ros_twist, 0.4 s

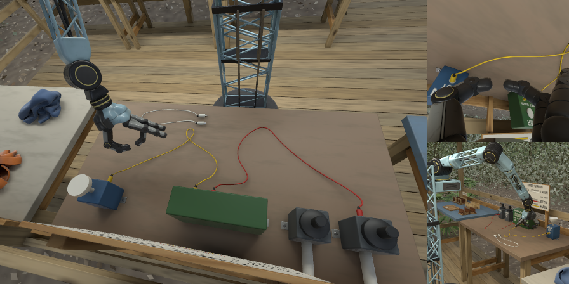R 676 -380 105, 35 24 -91, -48 88 5, 20, tips 0 -23 158, 30 123 159, 0 21 160, -30 124 157. Camera 967 37 698, -48 -17 -86, -13 98 -13

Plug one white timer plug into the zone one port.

twist: {linear: {x: -0.117, y: 0.111, z: 0.003}, angular: {x: -0.01, y: -0.01, z: 0.73}}
gripper: {position: 0.020}
thumb: {thumb_x: 0.000, thumb_y: 0.000, thumb_z: 0.000}
index: {index_x: 0.000, index_y: 0.000, index_z: 0.000}
middle: {middle_x: 0.000, middle_y: 0.000, middle_z: 0.000}
ring: {ring_x: 0.000, ring_y: 0.000, ring_z: 0.000}
